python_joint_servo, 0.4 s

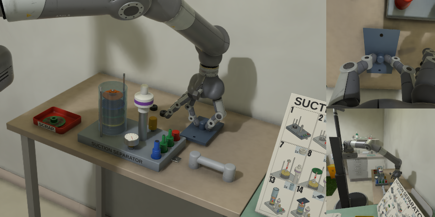R joints 59 83 36 51 -62 66 -119, 573 -501 42, 0 0 -100, 26 96 0, 17, tips 0 -22 175, 30 114 165, 0 18 178, -30 115 164. Torso joints 930. Base. Camera -741 -644 782, 86 18 -47, 24 -97 6
arm.servo_j([1.038, 1.448, 0.623, 0.891, -1.082, 1.158, -2.084])
arm.gripper.move(0.017)
arm.move_thumb(0.000, -0.022, 0.175)
arm.move_index(0.030, 0.114, 0.165)
arm.move_middle(0.000, 0.018, 0.178)
arm.move_ring(-0.030, 0.115, 0.164)
torso.move(0.930)
base.move(0.000, 0.000, 0.000)

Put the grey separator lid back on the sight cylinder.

arm.servo_j([1.039, 1.445, 0.623, 0.894, -1.082, 1.159, -2.084])
arm.gripper.move(0.002)
arm.move_thumb(0.000, -0.011, 0.171)
arm.move_index(0.030, 0.102, 0.174)
arm.move_middle(0.000, -0.001, 0.170)
arm.move_ring(-0.030, 0.105, 0.171)
